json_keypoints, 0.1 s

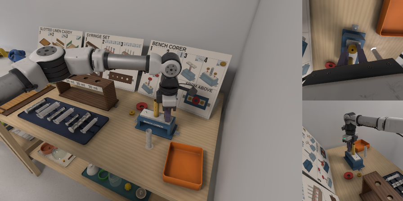R 747 -384 85, 0 0 -100, -94 -35 -1, 25. Base. Camera 272 -501 529, 74 29 -60, 36 -93 -1
{"arm": {"points": [746.9, -384.0, 204.6, 768.7, -375.8, 84.8, 726.1, -391.6, 84.5]}, "base": [0.0, 0.0, 0.000]}

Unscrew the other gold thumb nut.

{"arm": {"points": [746.8, -384.2, 204.6, 760.8, -370.2, 84.6, 734.9, -399.6, 84.6]}, "base": [0.1, 0.0, 0.000]}
